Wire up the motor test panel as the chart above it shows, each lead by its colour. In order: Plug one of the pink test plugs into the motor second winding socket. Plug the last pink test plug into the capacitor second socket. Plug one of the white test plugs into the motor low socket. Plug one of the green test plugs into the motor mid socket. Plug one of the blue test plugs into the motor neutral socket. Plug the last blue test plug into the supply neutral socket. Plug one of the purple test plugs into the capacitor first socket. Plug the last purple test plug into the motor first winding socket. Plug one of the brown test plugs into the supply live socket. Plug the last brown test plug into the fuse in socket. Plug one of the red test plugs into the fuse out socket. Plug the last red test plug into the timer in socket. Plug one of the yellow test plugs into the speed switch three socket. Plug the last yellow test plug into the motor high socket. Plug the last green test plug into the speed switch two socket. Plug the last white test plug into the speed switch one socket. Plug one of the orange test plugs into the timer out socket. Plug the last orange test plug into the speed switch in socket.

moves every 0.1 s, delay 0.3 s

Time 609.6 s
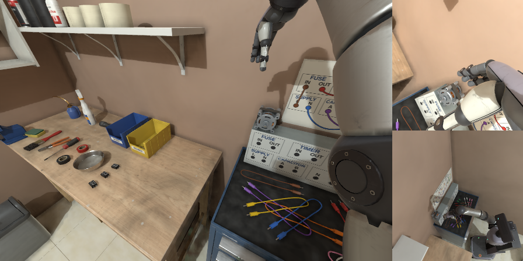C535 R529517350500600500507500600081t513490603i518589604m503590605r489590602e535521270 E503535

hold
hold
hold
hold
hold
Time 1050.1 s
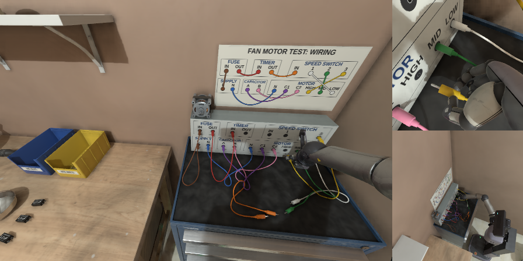C538 R606631363466572560587548491002t514528590i517547592m506538553r492536547e590553272 E506538

R501503511497509500500
R501504514497509500500
R499502513
R500500510
R500498507
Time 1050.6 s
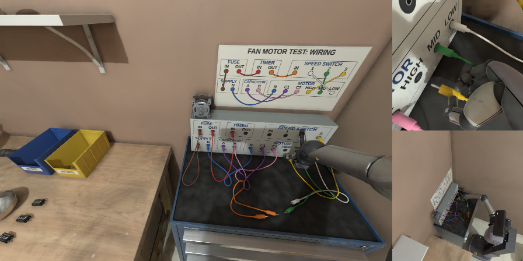C538 R607632364468573560587548487002t514528590i516547592m506538553r492537546e588555274 E506538

R500499504
R499499503
R498498502
R498497501
R498496501
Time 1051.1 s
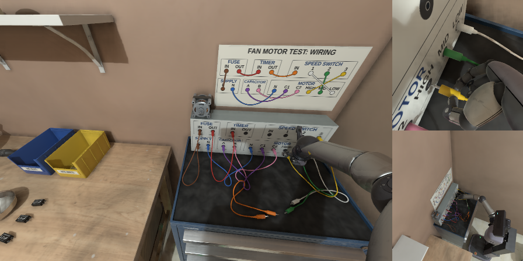C538 R607633368471574560586548482002t514528590i516547592m506538553r492537546e586558278 E506538

hold
R499498501
hold
hold
hold
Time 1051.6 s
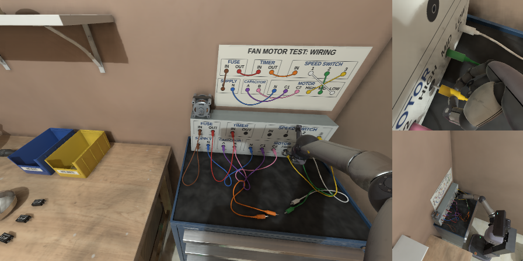C538 R607632369471574560586548482002t514528590i516547592m506538553r492537546e585558279 E506538

R499499500
R499498501
R500498501501501500500
R500497502502501497500t503507497
R500497503503501493500t502508496i501492495r500500501
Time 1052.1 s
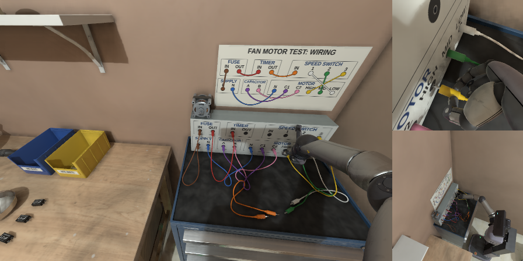C538 R607632370471574560586548482002t514528590i516548592m506538553r492537546e585559279 E506538

R499498503503502489500t502510496i501490494
R498498504503502486500t502511495i501489493
R498498504504502484500t503512494i501488493
R497497504504502483500t503514493i501487492
R498498504504502482500
